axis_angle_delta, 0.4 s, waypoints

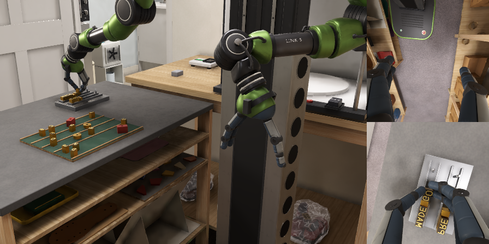R 47 -791 64, -30 -21 -93, -46 89 -5, 9, tips 0 -13 146, 12 10 145, -12 16 147. L 223 189 139, 0 0 -100, 0 100 0, 126, tips 0 75 145, 12 -74 147, -12 -74 147. Base. Camera 955 642 533, -69 -63 -36, -68 74 0

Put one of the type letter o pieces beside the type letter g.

right position: 0.0 0.2 -0.8; rotation: 1.00 -0.02 0.02 1.1; gripper: 0.0; thumb: 0.0 0.3 -0.1; index: 0.0 0.0 0.0; middle: 0.0 -0.6 -0.2
left position: 0.0 0.0 0.0; rotation: -0.98 0.18 0.01 0.1
base: 0.0 0.0 0.0
